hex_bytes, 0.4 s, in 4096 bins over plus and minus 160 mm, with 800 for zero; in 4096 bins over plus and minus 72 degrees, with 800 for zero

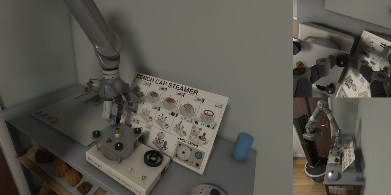R -95 402 592, 9 100 -3, 32 0 95, 20, tips 0 -24 175, 30 95 176, 0 20 177, -30 97 176. Base. Camera 1342, 3 45 89, 100 -7 0

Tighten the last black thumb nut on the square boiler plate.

7FA7FE7FF8267F89B0F948007ED81B80080080080081580E8007E6802800800801
